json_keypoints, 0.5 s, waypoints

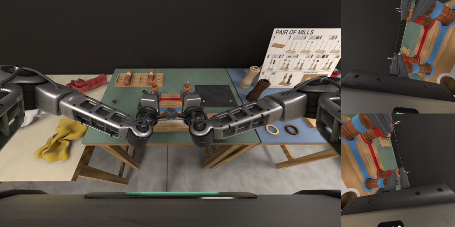R 450 -53 146, 96 16 -24, 24 -1 97, 11. L 447 52 148, 96 -16 -24, -24 1 -97, 0. Base. Head 0 55. Camera 112 0 488, 57 0 -82, 0 -100 0
{"right": {"points": [335.3, -71.9, 174.9, 446.4, -52.4, 131.3, 454.0, -52.7, 161.3]}, "left": {"points": [332.4, 71.0, 176.7, 445.0, 51.8, 138.7, 449.8, 51.6, 158.1]}, "base": [0.0, 0.0, 0.000], "head": [0.000, 0.959]}

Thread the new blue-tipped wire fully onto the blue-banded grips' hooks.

{"right": {"points": [336.9, -71.9, 174.6, 449.4, -52.4, 136.2, 454.3, -52.7, 155.6]}, "left": {"points": [332.1, 70.7, 176.2, 444.8, 51.5, 138.3, 449.5, 51.3, 157.7]}, "base": [0.2, 0.0, 0.000]}
